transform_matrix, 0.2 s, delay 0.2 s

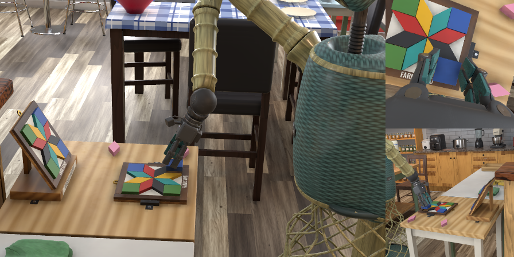R 591 -62 71, 43 1 -90, 3 -100 0, 53. Camera 441 1729 1021, 4 -90 -42, -100 -6 3
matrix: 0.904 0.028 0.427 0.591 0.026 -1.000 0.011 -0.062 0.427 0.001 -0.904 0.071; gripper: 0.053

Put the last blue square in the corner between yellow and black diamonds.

matrix: 0.896 0.028 0.442 0.589 0.023 -1.000 0.016 -0.064 0.443 -0.004 -0.897 0.066; gripper: 0.043
